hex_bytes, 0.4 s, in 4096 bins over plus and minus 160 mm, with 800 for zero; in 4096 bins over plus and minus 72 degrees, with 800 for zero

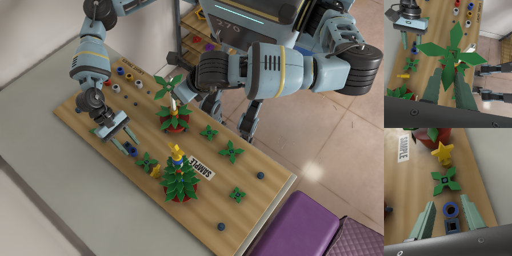R -219 941 473, 54 72 -44, -64 1 -77, 43. L -39 691 516, -41 84 34, 65 1 76, 22. Base. Camera 1007, 0 86 50, 100 1 0

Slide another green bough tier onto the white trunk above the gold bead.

7BF7FB8508008008009CB83484882D7F97F57FBE58800800800
